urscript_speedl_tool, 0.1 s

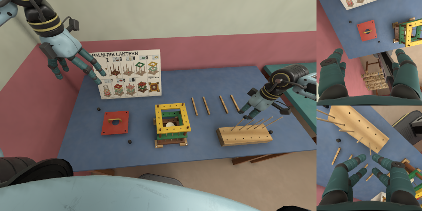R 403 501 289, 0 100 0, -76 0 -65, 12, tips 19 -14 131, 19 14 131, -19 14 131, -19 -14 131. L -249 284 306, 0 100 0, 98 0 -17, 112, tips 19 66 131, 19 -66 131, -19 -66 131, -19 66 131. Base. Camera 719, 0 84 55, 100 0 0

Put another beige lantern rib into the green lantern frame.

speedl(in_tool([0.000, 0.000, 0.000, 0.00, 0.00, 0.00]), a=5) # right
rq_move(228) # right
set_thumb([0.000, 0.000, 0.000]) # right
set_index([0.000, 0.000, 0.000]) # right
set_middle([0.000, 0.000, 0.000]) # right
set_ring([0.000, 0.000, 0.000]) # right
speedl(in_tool([0.000, 0.000, 0.000, 0.00, 0.00, 0.00]), a=5) # left
rq_move(0) # left
set_thumb([0.000, 0.000, 0.000]) # left
set_index([0.000, 0.000, 0.000]) # left
set_middle([0.000, 0.000, 0.000]) # left
set_ring([0.000, 0.000, 0.000]) # left
set_base([0.000, 0.000, 0.00])
